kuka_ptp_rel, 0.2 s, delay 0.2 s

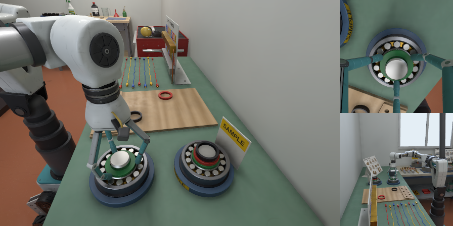R joints 115 75 -106 128 96 -90 -131, 470 -350 914, 0 0 -100, -100 -6 0, 73, tips 0 -42 199, 37 22 199, -38 22 199. Torso joints 283. Base. Camera 577 -606 1270, 5 80 -60, 100 -4 3

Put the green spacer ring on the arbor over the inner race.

GRIP(81.8)
SET_thumb({thumb_x 0.0, thumb_y -5.8, thumb_z 0.1})
SET_index({index_x 4.7, index_y 2.2, index_z -0.1})
SET_middle({middle_x -4.4, middle_y 2.5, middle_z -0.2})
